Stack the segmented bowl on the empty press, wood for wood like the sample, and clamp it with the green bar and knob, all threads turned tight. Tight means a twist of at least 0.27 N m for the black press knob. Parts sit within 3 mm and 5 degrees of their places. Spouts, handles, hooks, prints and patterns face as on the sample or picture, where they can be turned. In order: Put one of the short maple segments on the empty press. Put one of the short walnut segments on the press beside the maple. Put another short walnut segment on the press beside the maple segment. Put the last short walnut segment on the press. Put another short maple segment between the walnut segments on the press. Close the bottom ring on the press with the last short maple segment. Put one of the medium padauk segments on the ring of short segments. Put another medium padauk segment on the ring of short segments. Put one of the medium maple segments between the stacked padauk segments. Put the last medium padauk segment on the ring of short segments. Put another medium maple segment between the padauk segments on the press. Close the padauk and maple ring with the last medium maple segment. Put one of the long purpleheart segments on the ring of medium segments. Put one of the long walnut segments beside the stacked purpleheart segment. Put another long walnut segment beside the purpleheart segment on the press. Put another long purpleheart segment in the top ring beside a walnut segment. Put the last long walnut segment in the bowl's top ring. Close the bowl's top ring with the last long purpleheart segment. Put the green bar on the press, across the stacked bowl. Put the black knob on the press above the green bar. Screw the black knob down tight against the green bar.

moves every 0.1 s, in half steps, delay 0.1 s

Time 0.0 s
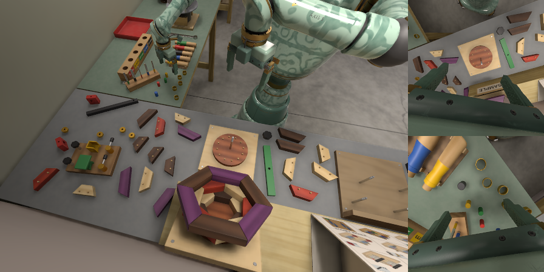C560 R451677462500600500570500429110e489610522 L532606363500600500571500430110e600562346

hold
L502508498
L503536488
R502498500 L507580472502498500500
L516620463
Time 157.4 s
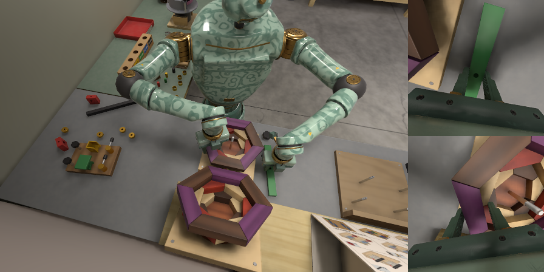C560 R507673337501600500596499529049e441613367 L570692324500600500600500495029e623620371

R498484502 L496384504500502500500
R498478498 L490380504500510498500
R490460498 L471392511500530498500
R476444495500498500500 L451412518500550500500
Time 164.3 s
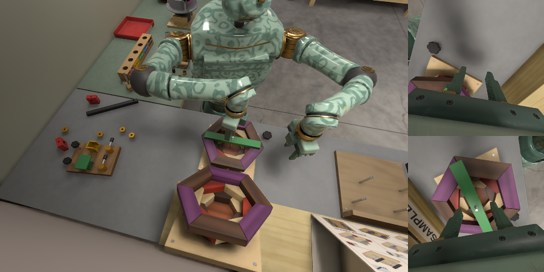C560 R527655348500600500537500593057e455606364 L581658327499600500513500401041e631617375

R606516541500468498500e597520486 L620502459498480498500
R606520541500468498500e598524493 L618504459500480500500
R604526539500470498500e600530499 L614508461500480500500
R600534537500470498500 L604508465500480498500
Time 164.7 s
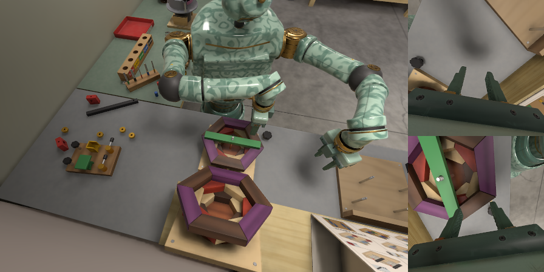C560 R550659356500600500514500599057e476609361 L608659318499600500528501404041e639620380

R587544532498472498500 L585506470498484498500
R571552527498474498500 L567508475498486500500
R549556518500482498500 L547508482498490498500
R528556511500488500500 L529508487500492498500
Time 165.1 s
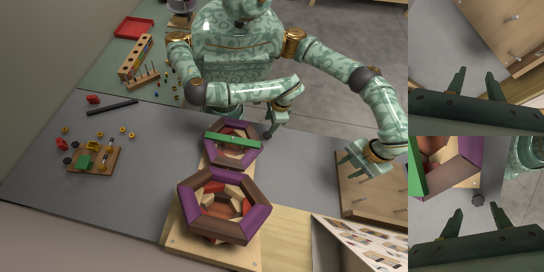C560 R568669363500600500494500600057e495618363 L626661312499600500540501408041e640621381

R512544505 L512506495
R504530500498496498500 L504504498
R500518500
hold
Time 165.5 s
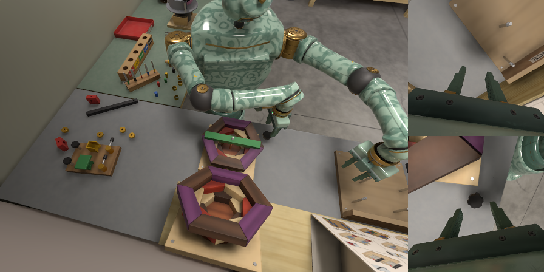C560 R571678364500600500489500599057e499625364 L629663311500600500542500409041e640622380

R498502500
hold
hold
hold
R500510500
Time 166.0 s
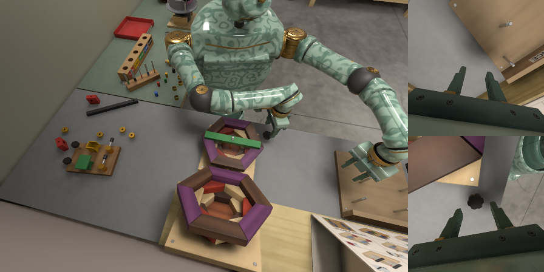C560 R571678363500600500489500599057e499626363 L629663311500600500542500409041e640622380

R502524500
R502534500
R500540500
R500538502
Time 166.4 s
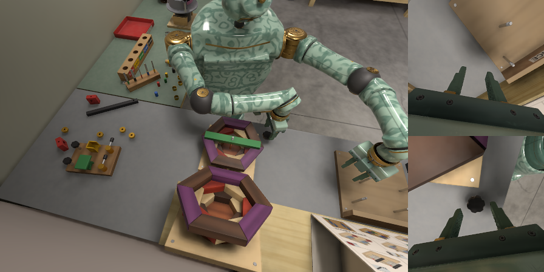C560 R571684363500600500489500599057e499629364 L629663311500600500542500409041e640622380

R500532502
R500520502
R500512502500500500460
R500504500500500500460
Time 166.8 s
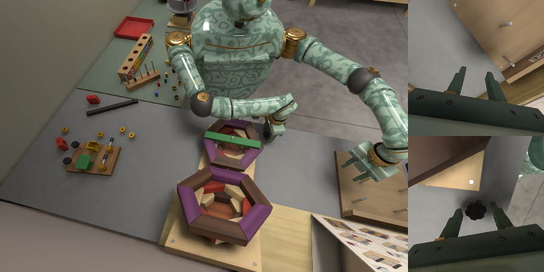C560 R571691363500600500489500599055e499634364 L629663311500600500542500409041e640622380

R500500502500500500460
hold
R500498502
R500486500
R498466500500498500500
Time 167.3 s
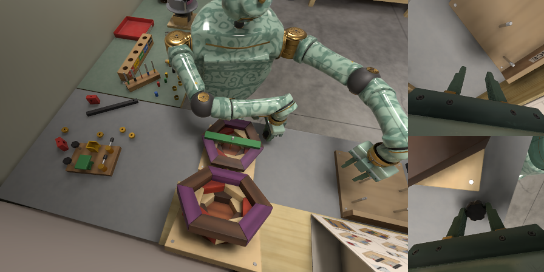C560 R571691363500600500489500599039e499634364 L629663311500600500542500409041e640622380

R494434500500492500500
R486408497500482500500e488450495
R472400491500464500500
R459406488500450500500
